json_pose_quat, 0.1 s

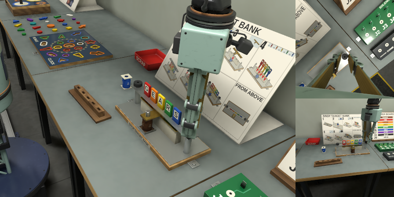R 456 -828 106, 0 0 -100, -76 -65 0, 32. Base. Camera 81 -1218 506, 45 71 -54, 86 -51 6
{"arm": {"position": [0.456, -0.828, 0.106], "rotation": [0.002, -0.907, 0.420, 0.000], "gripper": 0.032}, "base": [0.000, 0.000, 0.000]}

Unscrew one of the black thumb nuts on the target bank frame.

{"arm": {"rotation": [0.002, -0.905, 0.425, 0.000]}}
